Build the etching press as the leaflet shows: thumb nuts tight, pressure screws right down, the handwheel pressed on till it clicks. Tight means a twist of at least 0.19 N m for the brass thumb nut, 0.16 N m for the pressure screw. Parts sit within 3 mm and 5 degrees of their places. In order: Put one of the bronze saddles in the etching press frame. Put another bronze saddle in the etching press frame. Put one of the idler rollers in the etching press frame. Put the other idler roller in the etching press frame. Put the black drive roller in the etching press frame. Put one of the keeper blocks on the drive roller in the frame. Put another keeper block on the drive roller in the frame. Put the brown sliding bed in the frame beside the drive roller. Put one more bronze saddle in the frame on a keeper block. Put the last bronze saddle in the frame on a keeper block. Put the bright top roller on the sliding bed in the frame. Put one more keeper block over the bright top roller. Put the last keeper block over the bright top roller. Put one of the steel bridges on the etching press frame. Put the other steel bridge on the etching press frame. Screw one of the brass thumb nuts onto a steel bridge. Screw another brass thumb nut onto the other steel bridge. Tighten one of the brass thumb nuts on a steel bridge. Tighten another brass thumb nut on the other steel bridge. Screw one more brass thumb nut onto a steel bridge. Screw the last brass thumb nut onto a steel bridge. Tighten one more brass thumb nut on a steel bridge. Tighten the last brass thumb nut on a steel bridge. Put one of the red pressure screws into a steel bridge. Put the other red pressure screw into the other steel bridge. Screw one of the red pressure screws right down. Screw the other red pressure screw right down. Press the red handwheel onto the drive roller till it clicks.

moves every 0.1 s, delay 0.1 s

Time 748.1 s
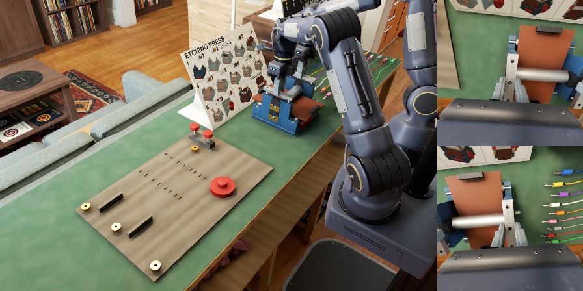C539 R584656548501600500564500577020e643563511 L557656516500600500564500577019e569572443

R500510499 L500510498
hold
L501499499
hold
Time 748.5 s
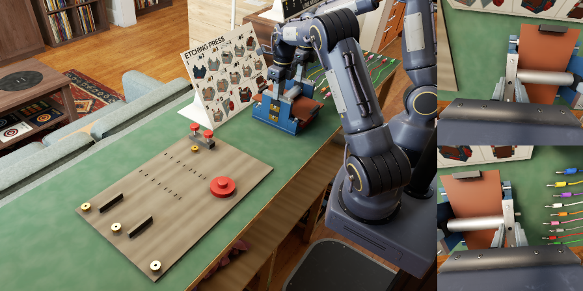C539 R584660548501600500564500577020e642563511 L557660515500600500564500577019e569572443

hold
hold
R500499499500500500514 L500499498500500500514
R500499499500500500507 L500499498500500500507
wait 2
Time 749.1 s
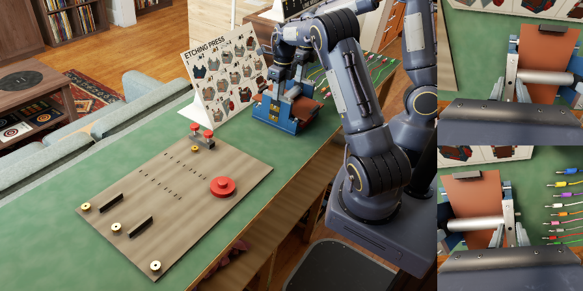C539 R584660548501600499564500577028e642564511 L557660515500600500564500577026e569572443

R500494499 L500494499
R499485499 L498485497
R489481500501501501512 L489482490501499500512
R471486501501502501500 L474488479
